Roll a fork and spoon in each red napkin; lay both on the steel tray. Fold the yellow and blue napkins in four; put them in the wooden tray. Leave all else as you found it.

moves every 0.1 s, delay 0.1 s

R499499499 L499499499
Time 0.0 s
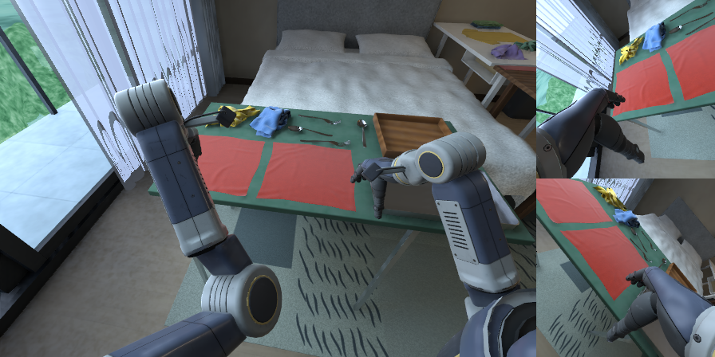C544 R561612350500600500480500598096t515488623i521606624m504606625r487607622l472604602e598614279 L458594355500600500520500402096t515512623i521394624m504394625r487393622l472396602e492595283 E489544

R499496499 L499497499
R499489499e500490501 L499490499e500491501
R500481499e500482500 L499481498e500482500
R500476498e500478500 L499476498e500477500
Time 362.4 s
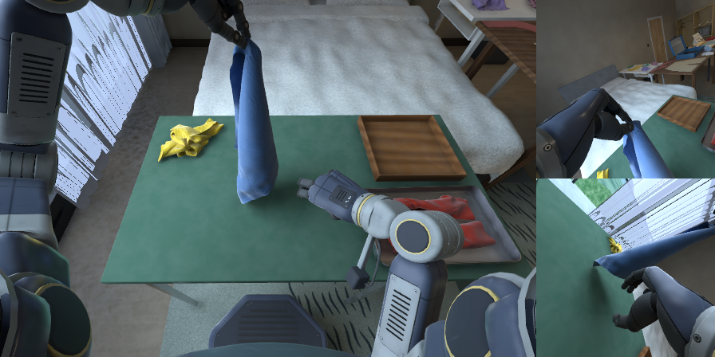C555 R529619315500590544418474552049t515514624i523579625m506579625r490540566l478539560e544630230 L490548350550585518462540417000t516461625i517448626m506455562r490457556l478458551e405577310 E500557

hold
hold
hold
hold
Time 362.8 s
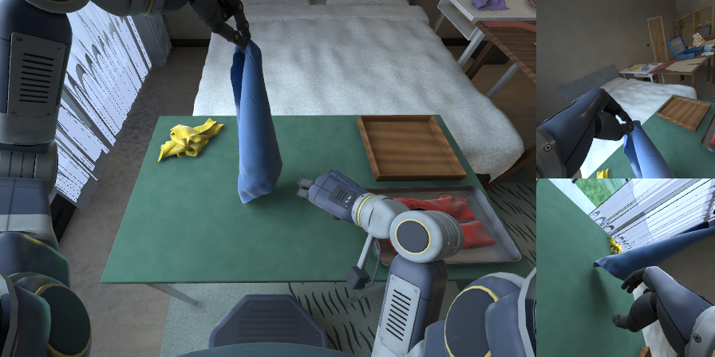C555 R529619315500590544418474552049t515514624i523579625m506579625r490540566l478539560e544630230 L490548350550585518462540417000t516461625i517448626m506455562r490457556l478458551e405577310 E500557

hold
hold
hold
hold
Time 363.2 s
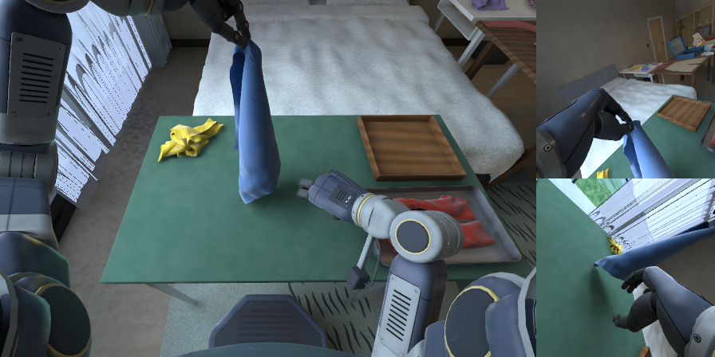C555 R529619315500590544418474552049t515514624i523579625m506579625r490540566l478539560e544630230 L490548350550585518462540417000t516461625i517448626m506455562r490457556l478458551e405577310 E500557

hold
hold
hold
hold
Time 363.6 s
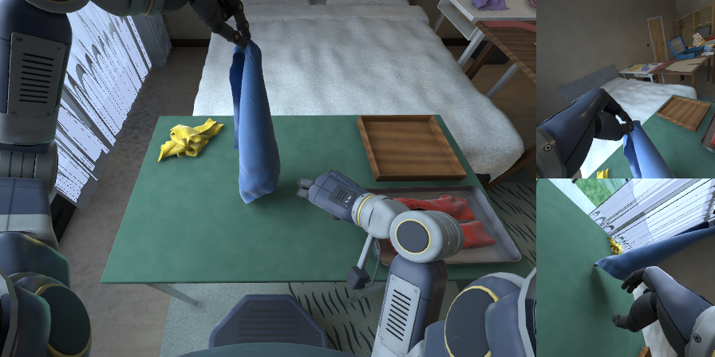C555 R529619315500590544418474552049t515514624i523579625m506579625r490540566l478539560e544630230 L490548350550585518462540417000t516461625i517448626m506455562r490457556l478458551e405577310 E500557

hold
hold
hold
hold
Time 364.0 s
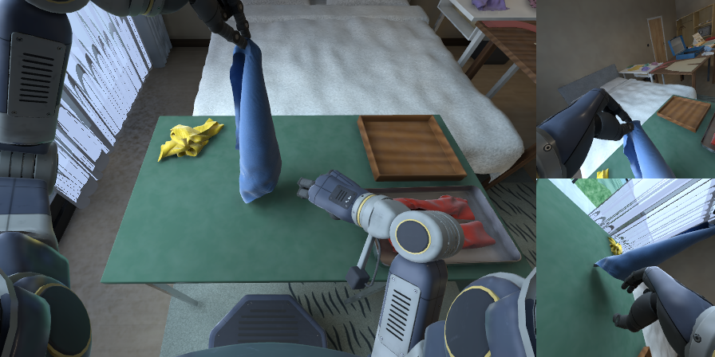C555 R529619315500590544418474552049t515514624i523579625m506579625r490540566l478539560e544630230 L490548350550585518462540417000t516461625i517448626m506455562r490457556l478458551e405577310 E500557

hold
hold
hold
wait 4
R498501502501498499500 L501500503499499499500
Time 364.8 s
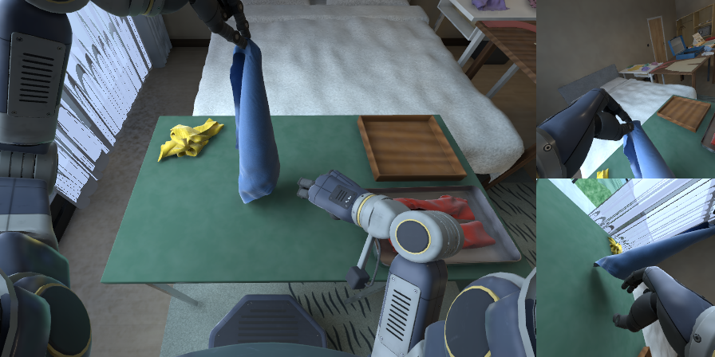C555 R529619315500590544418474552049t515514624i523579625m506579625r490540566l478539560e544630230 L490548350550585518462540417000t516461625i517448626m506455562r490457556l478458551e405577310 E500557

R497500503503496498500 L502500504499497498500
R495500503504494497500 L504500504498495498500
R493500503504492497500 L505499504498494497500
R492500504505489496500 L506499505498493496500
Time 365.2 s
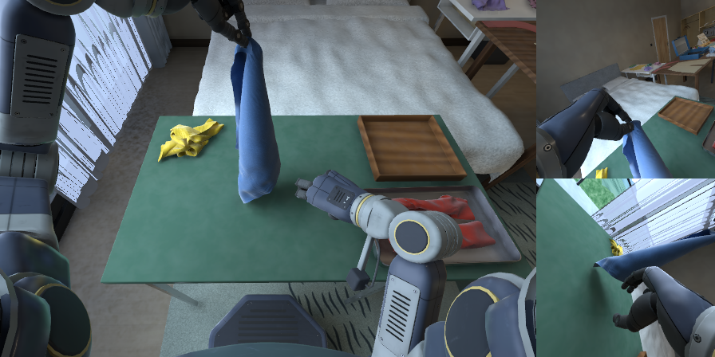C555 R527619315500588548414475545049t515514624i523579625m506579625r490540566l478539560e545630230 L491548351551584519467539414000t516461625i517448626m506455562r490457556l478458551e406577311 E500557

R492500504505488495500 L507499506497492496500
R491500504506488494500 L507499506497491496500
R491500504506488494500 L507499506497491496500
R492499503506488495500 L507499506497491496500
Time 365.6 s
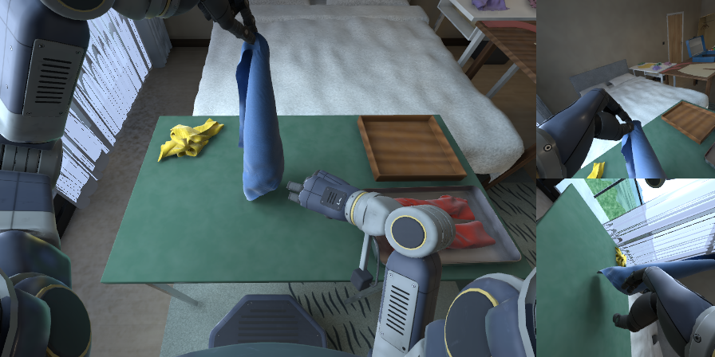C555 R523618316498583555406480527049t515514624i523579625m506579625r490540566l478539560e548632234 L494548353553582523481538409000t516461625i517448626m506455562r490457556l478458551e408575312 E500557

R492499503506488495500 L507499506497491496500e501483505
R492500504506488494500 L506499506497491495500
R491500504506488494500 L506499506497491495500
R491500504506489495500 L507500506497491496500
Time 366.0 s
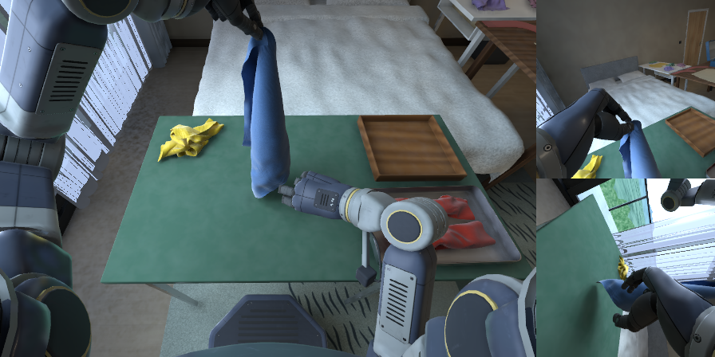C555 R520617317494578562401487508049t515514624i523579625m506579625r490540566l478539560e551633238 L496547355555579526496534406000t516461625i517448626m506455562r490457556l478458551e410572315 E500557

R491500503505488495500 L507500505497491496500
R492500503506488494500 L507499505497491496500
R492500504506489494500 L507499506497491496500
R490500504505492495500 L507500506497490496500
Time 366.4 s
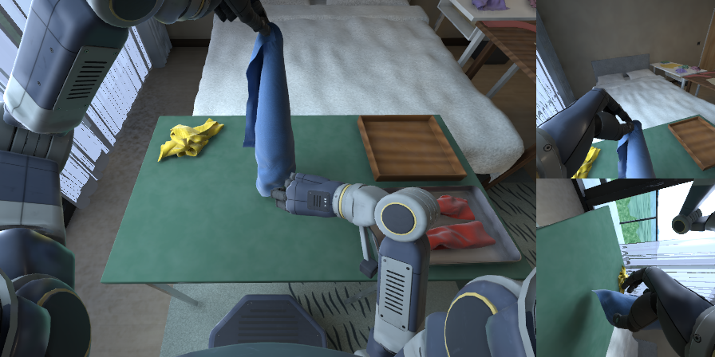C555 R516617318490573568401495490049t515514624i523579625m506579625r490540566l478539560e553634243 L499546356556577531511530405000t516461625i517448626m506455562r490457556l478458551e414569317 E500557

R489500504505495497500 L506500506497489495500
R489501503505500498500 L506500505498488495500
R488501503504505499500 L505500505498487495500e511478507
R487500503504507500500 L505500504498487495500e513478507
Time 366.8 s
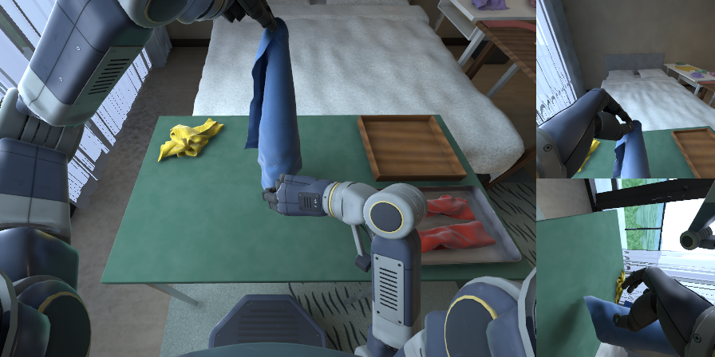C555 R511616318490568572401501486049t515514624i523579625m506579625r490540566l478539560e554634241 L501546358556574538529526408000t516462625i517449626m506455562r490457556l478458551e419565320 E500557

R487500503504506500500e497494470 L505500505498487495500
R487500504504506500500e499496473 L506501505498487495500
R487500504504507500500e501495474 L506501505498487494500
R486500504504507500500e503494475 L506501505498487494500
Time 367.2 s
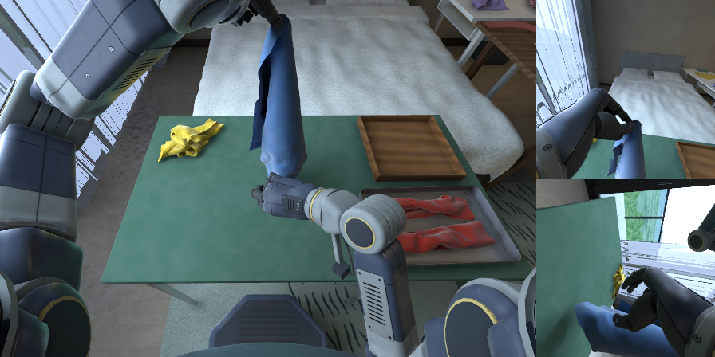C555 R506616320498564577400502496050t515514624i523579625m506579625r490540566l478539560e554633238 L503546360553571547549520415000t516462625i517449626m506455562r490457556l478458551e425561323 E500557

R486500503504506500500e503494477 L506501505498487495500e519476505
R486501503504506500500e504495479 L505500505498486495500e516469503
R486501503504506500500e504496482 L505500505498486495500e516467502
R486501504504506500500e504497486 L506501505498487495500e517469501
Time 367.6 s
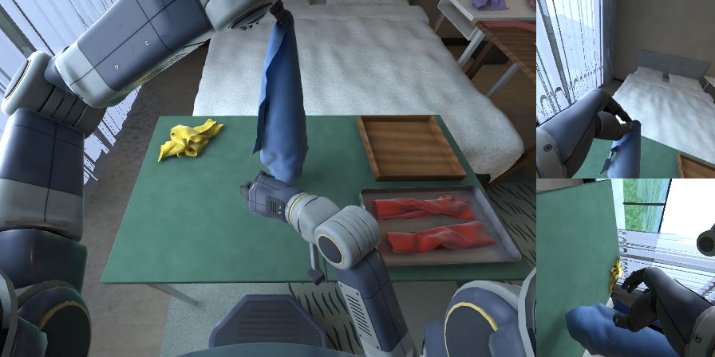C555 R501615320507559580400502507050t515514624i523579625m506579625r490540566l478539560e556633237 L504545361548567556567513427000t516462625i517449626m506455562r490457556l478458551e431553324 E500557

R486500504505506500500e505498490 L506501505498487495500e518470500
R486500503505506500500e505499495 L506501505498487495500e519471499
R486500503504506500500e504500499 L506501505498487495500e520474498
R487500503504506500500 L506501505498488495500e518474497
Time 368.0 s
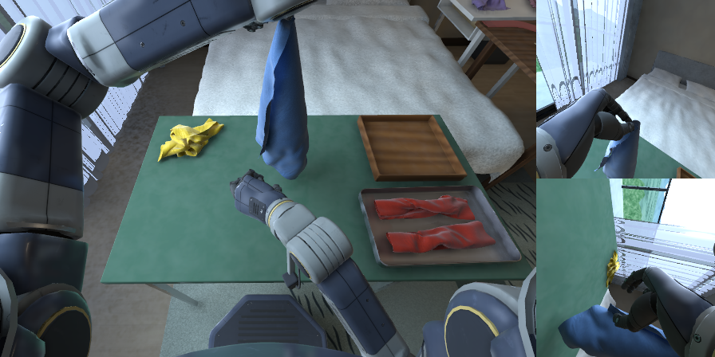C555 R496614321515554583401501517050t515514624i523579625m506579625r490540566l478539560e557634242 L506545363541565563581506441000t517462625i517449626m506455562r490457556l478458551e437544324 E500557

R489501504503505500500 L505501505498490496500e514472495
R491501503502503500500 L504501504499492497500e511474494
R494501503502502500500 L503501503499494498500e509480495
R496501502
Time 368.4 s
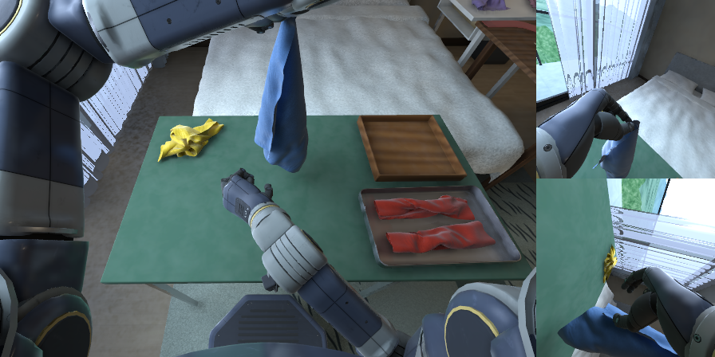C555 R492614321520550584403500523050t515514624i523579625m506579625r490540566l478539560e558634248 L507545364536564568588501453000t517462625i517449626m506455562r490457556l478458551e441537323 E500557

hold
L501501502
hold
hold
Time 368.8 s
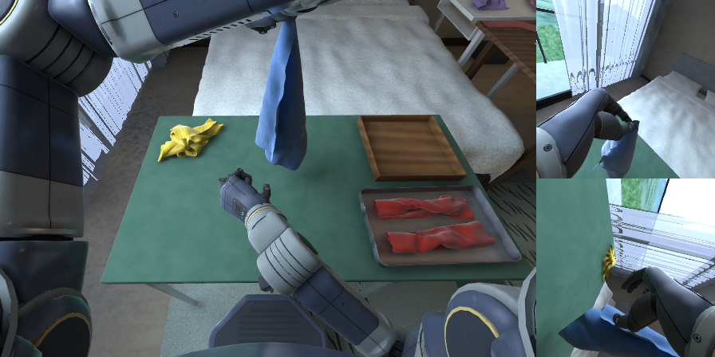C555 R491614321521550584403500524050t515514624i523579625m506579625r490540566l478539560e558634248 L508545364535564568589500454000t517462625i517449626m506455562r490457556l478458551e441537323 E500557

hold
L502502502500500499500
hold
hold
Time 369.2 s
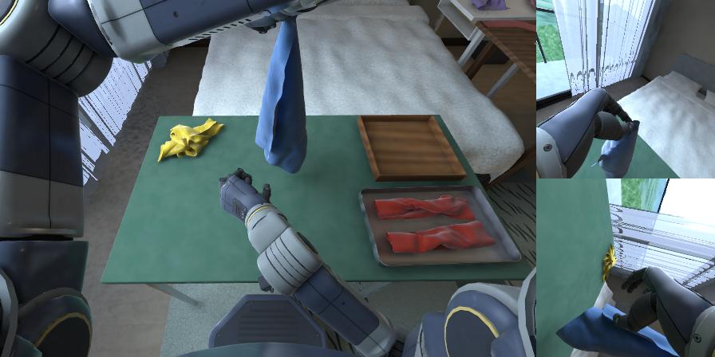C555 R491614321521550584403500524050t515514624i523579625m506579625r490540566l478539560e558634248 L508545364535564568589500454000t517462625i517449626m506455562r490457556l478458551e441537323 E500557

hold
hold
hold
hold
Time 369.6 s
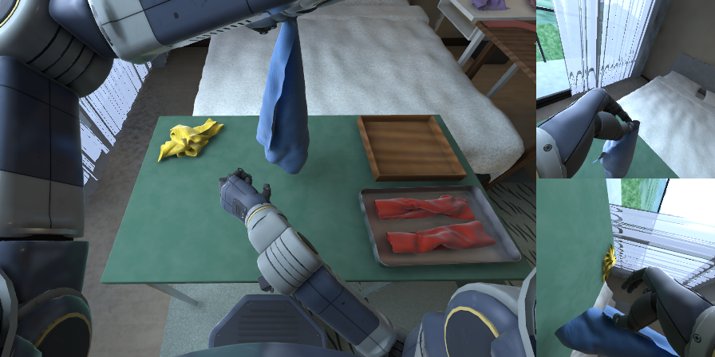C555 R491614321521550584403500524050t515514624i523579625m506579625r490540566l478539560e558634248 L508545364535564568589500454000t517462625i517449626m506455562r490457556l478458551e441537323 E500557

hold
hold
hold
hold
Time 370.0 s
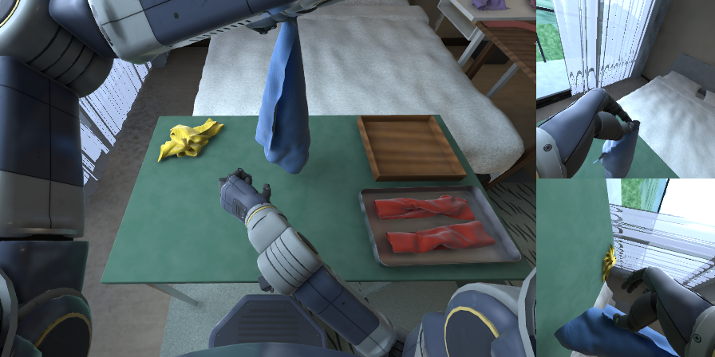C555 R491614321521550584403500524050t515514624i523579625m506579625r490540566l478539560e558634248 L508545364535564568589500454000t517462625i517449626m506455562r490457556l478458551e441537323 E500557

hold
hold
hold
hold
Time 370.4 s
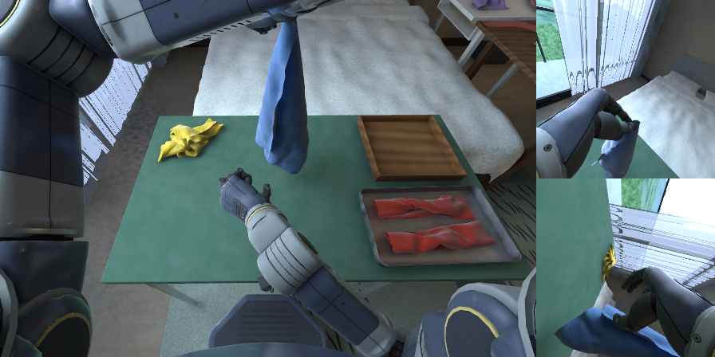C555 R491614321521550584403500524050t515514624i523579625m506579625r490540566l478539560e558634248 L508545364535564568589500454000t517462625i517449626m506455562r490457556l478458551e441537323 E500557

hold
hold
hold
hold
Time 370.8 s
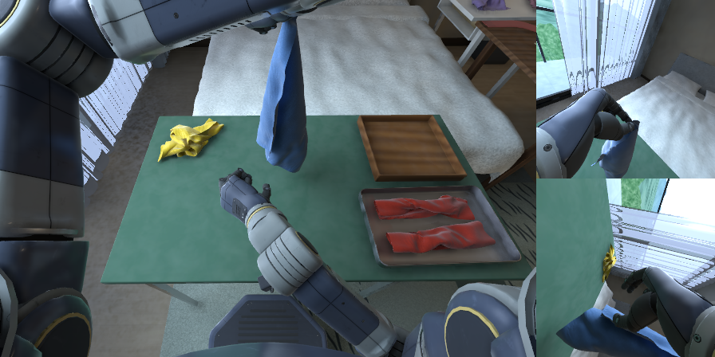C555 R491614321521550584403500524050t515514624i523579625m506579625r490540566l478539560e558634248 L508545364535564568589500454000t517462625i517449626m506455562r490457556l478458551e441537323 E500557

hold
hold
hold
hold
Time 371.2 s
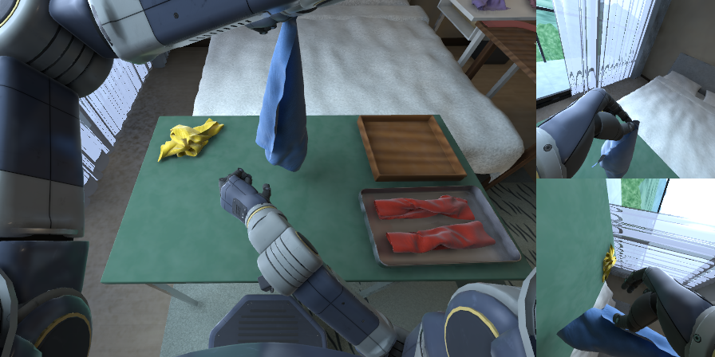C555 R491614321521550584403500524050t515514624i523579625m506579625r490540566l478539560e558634248 L508545364535564568589500454000t517462625i517449626m506455562r490457556l478458551e441537323 E500557

hold
hold
hold
hold
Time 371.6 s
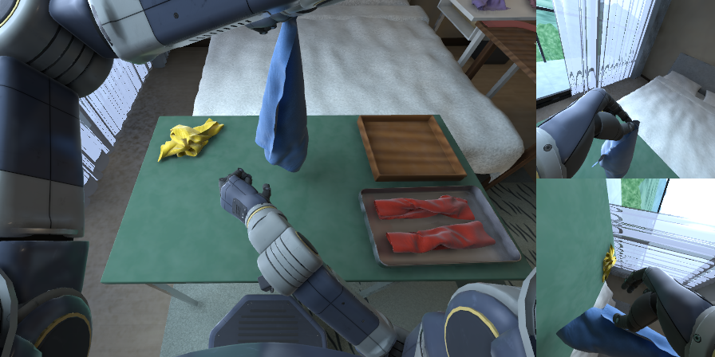C555 R491614321521550584403500524050t515514624i523579625m506579625r490540566l478539560e558634248 L508545364535564568589500454000t517462625i517449626m506455562r490457556l478458551e441537323 E500557

hold
hold
hold
hold
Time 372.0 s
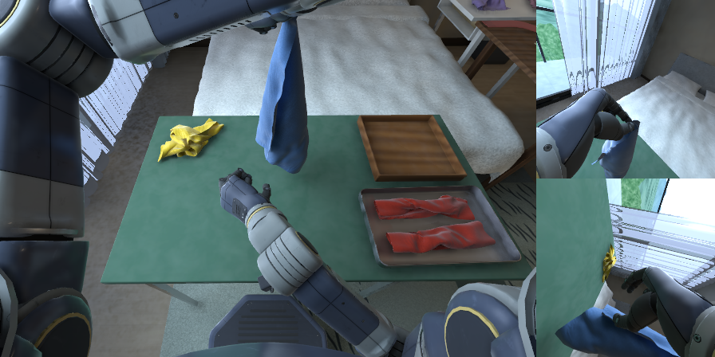C555 R491614321521550584403500524050t515514624i523579625m506579625r490540566l478539560e558634248 L508545364535564568589500454000t517462625i517449626m506455562r490457556l478458551e441537323 E500557

hold
hold
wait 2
R500503505t500504500i500496500m500496500
R502504509t500505500i500495500m500495500
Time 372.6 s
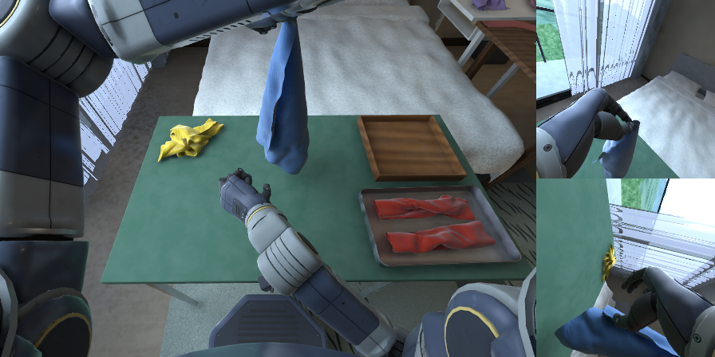C555 R491614322520550584403500524049t515515624i523579625m506579625r490540566l478539560e558634248 L508545364535564568589500454000t517462625i517449626m506455562r490457556l478458551e441537323 E500557

R504505513500499500500i500495500m500495500
R505505515500497500500t500501500i500499500m500499500
R506506518500497499500t500504500i500498500m500498500r500500499l500500499
R508507521500497499500t500502500i500498500
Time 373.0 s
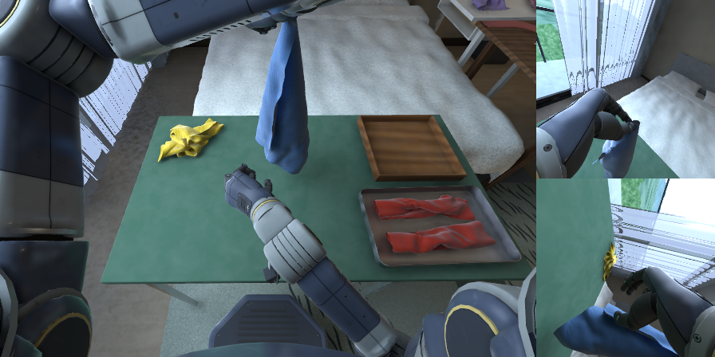C555 R494615327519550585402500522040t515519624i523574625m506574625r490540566l478539560e558634246 L508545364535564568589500454000t517462625i517449626m506455562r490457556l478458551e441537323 E500557

R508507522500497500500t500503500
R508507522500496500500t500507499i500495499m500496499r500501498l501500499
R507507522500496500500t499500500i501500500m500499500r500500501l501500501
R507507522500497500500t500498500i500501500r500500501
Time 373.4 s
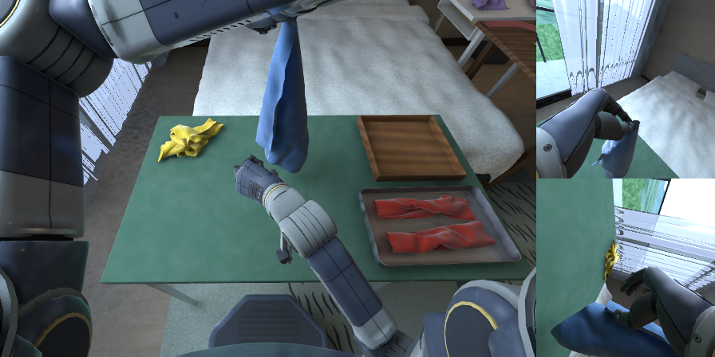C555 R497618336515550586401500517031t515524624i523570625m506571625r490540565l479539559e557634247 L508545364535564568589500454000t517462625i517449626m506455562r490457556l478458551e441537323 E500557

R506508522500498500500l500500501
R504508522500498500500m500501500
R503509522
R503508522500499500500
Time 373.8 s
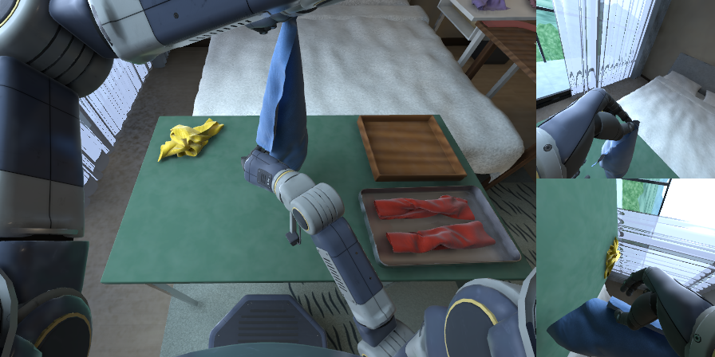C555 R500620345512550586401500514036t515521624i523572625m506572625r490540566l479539560e558635252 L508545364535564568589500454000t517462625i517449626m506455562r490457556l478458551e441537323 E500557

R502508520
R501507518
R501506514500499500500
R500505510
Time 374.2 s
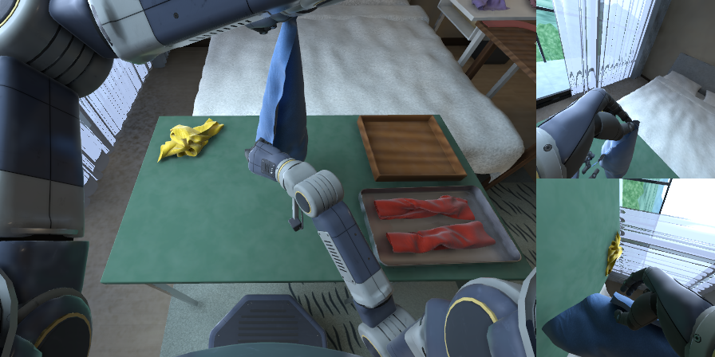C555 R501623352512550586401500514036t515521624i523572625m506572625r490540566l479539560e559634258 L508545364535564568589500454000t517462625i517449626m506455562r490457556l478458551e441537323 E500557

hold
hold
hold
R499502502
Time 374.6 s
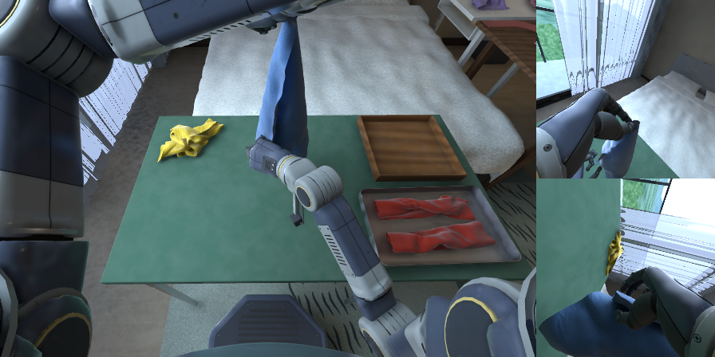C555 R501623354511550586401500513036t515521624i523572625m506572625r490540566l479539560e559634258 L508545364535564568589500454000t517462625i517449626m506455562r490457556l478458551e441537323 E500557

hold
hold
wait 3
Rt500502500i500498500m500498500
R499502503t500505500i500495500m500496500
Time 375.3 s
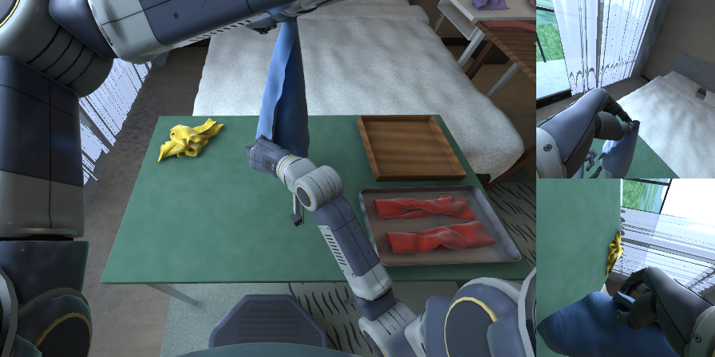C555 R501623354511550586401500513035t515521624i523572625m506572625r490540566l479539560e559634258 L508545364535564568589500454000t517462625i517449626m506455562r490457556l478458551e441537323 E500557

Rm500496500
R499503503t500504500i500495500m500496500
Rt500504500i500495500m500496500
Ri500495500m500496500
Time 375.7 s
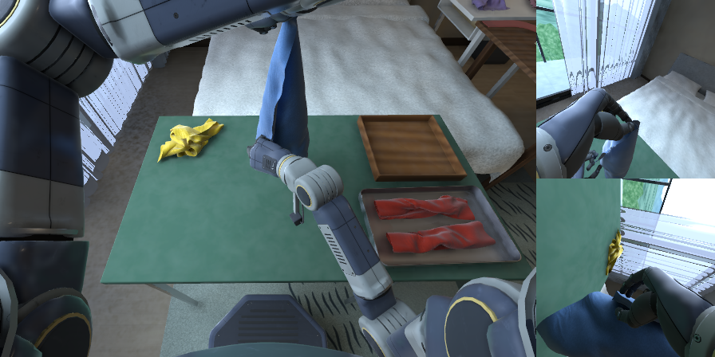C555 R502624354511550586401500513024t515527624i523566625m506567625r490540566l479539560e559634259 L508545364535564568589500454000t517462625i517449626m506455562r490457556l478458551e441537323 E500557

Rt500504500i500495500m500496500
Rt500504500i500495500m500496500
Rt500504500i500495500m500495500
R498502502t500504500i500495500m500495500
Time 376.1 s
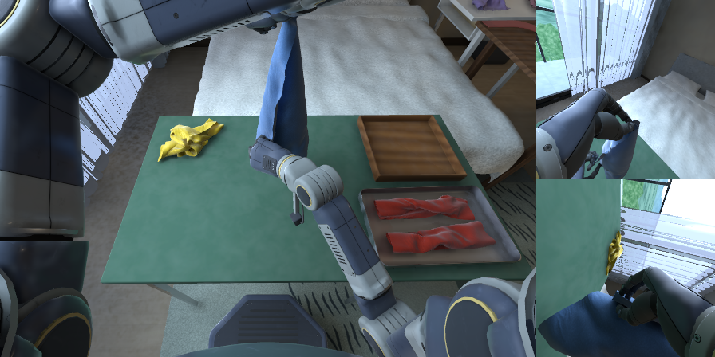C555 R502624355511550586401500513014t515531624i524559625m506561625r490540566l479539560e559634259 L508545364535564568589500454000t517462625i517449626m506455562r490457556l478458551e441537323 E500557

Rt500504500i500495500m500495500
R499502502t499504500i500495500m500495500
Rt499504500i500495500m500495500
Rt500504500i500495500m500495500
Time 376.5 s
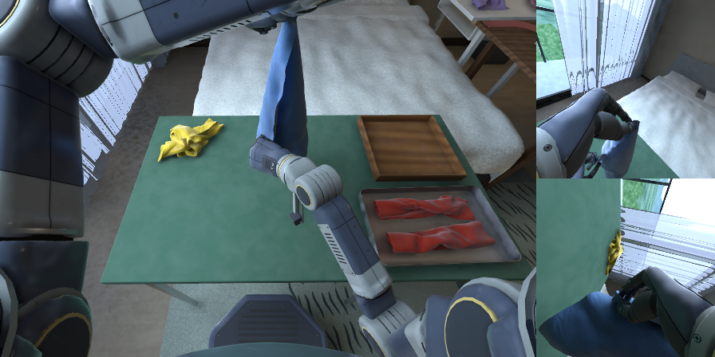C555 R501624355511550586401500513003t515536624i524553626m506555625r490540566l479539560e559634259 L508545364535564568589500454000t517462625i517449626m506455562r490457556l478458551e441537323 E500557

Rt500505500i500497500m500495500
Rt500505500i500494499m500495500
Rt500506500m500494500
Rt500505499i499497499m500498499
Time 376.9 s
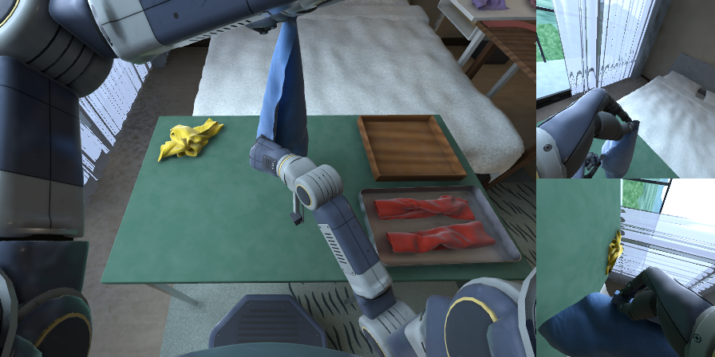C555 R502623355511550586401500513000t515537626i525550626m507552627r490540566l479539560e559634259 L508545364535564568589500454000t517462625i517449626m506455562r490457556l478458551e441537323 E500557

R498502501t501515495i497493497m499493496r500500499l500500499
Rt502525490i496488495m498488493r500500497l500500497
R498502501t504530486i495485493m498485491l501500497
Rt504530487r500500497
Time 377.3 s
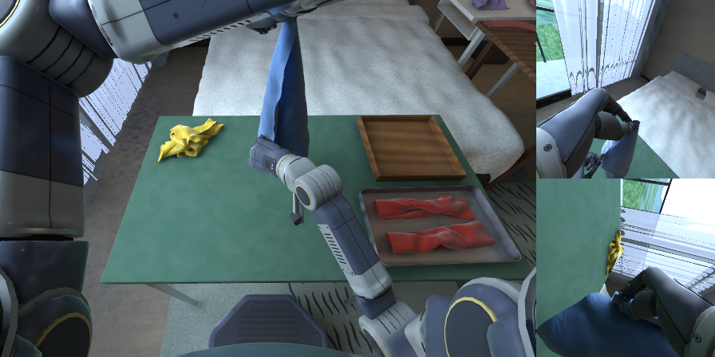C555 R501623355511550586401500513000t514538625i525549625m505552627r490540564l479539557e559634259 L508545364535564568589500454000t517462625i517449626m506455562r490457556l478458551e441537323 E500557

Ri494487494r500500497l501501497
hold
Rr500500497l500500498
Rr500500497l500500498
Rl500500498
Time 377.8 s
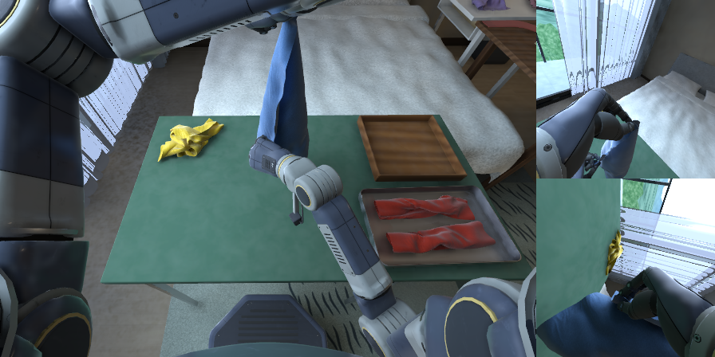C555 R501623354511550586401500513000t515538625i525548625m506552627r490540560l479540554e559634259 L508545364535564568589500454000t517462625i517449626m506455562r490457556l478458551e441537323 E500557

Rr500501498l500501498
Rl500501498
Rr500501498
Rr499501499l500501499
R499502500r499501499
R500501498499499500500r499502499
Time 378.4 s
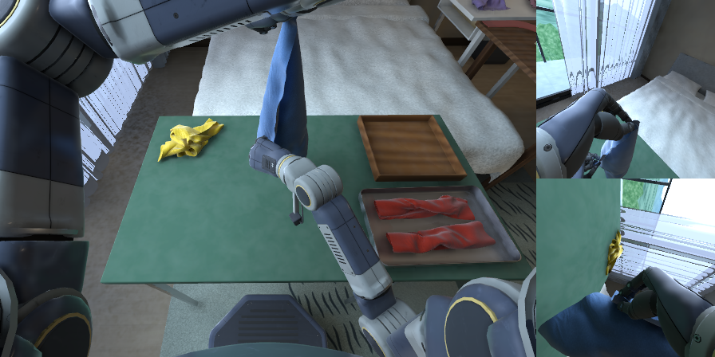C555 R501623354511550586401500513000t515538625i525548625m506552627r490541557l478541551e559634259 L508545364535564568589500454000t517462625i517449626m506455562r490457556l478458551e441537323 E500557

R502499495
R503498493498499500500
R504497491498499500500
R505496490498498500500
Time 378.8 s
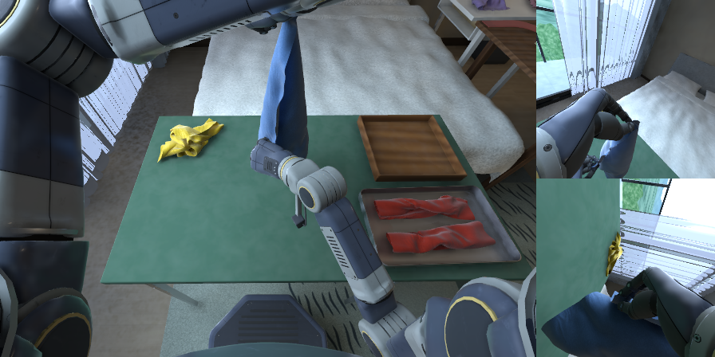C555 R503622351510552585401500512000t515538625i525548625m506552627r490543556l478542551e559634256 L508545364535564568589500454000t517462625i517449626m506455562r490457556l478458551e441537323 E500557

R505495489497498500500
R505496488
R505496488498499500500
R506496489497498500500
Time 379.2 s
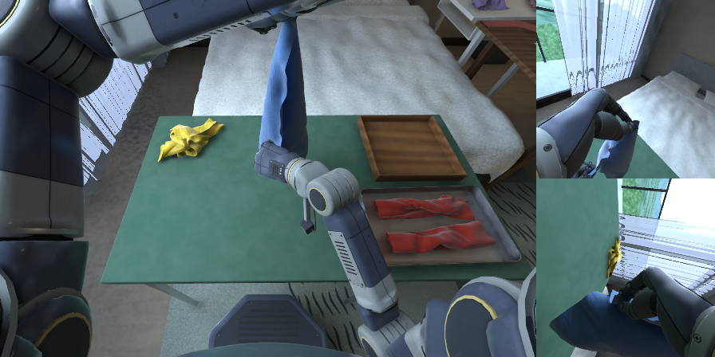C555 R505620345508554584400500510000t515538625i525548625m506552627r490543556l478542551e558635252 L508545364535564568589500454000t517462625i517449626m506455562r490457556l478458551e441537323 E500557

R505496490
R504496492498499500500
R503497494498499500500
R502499496
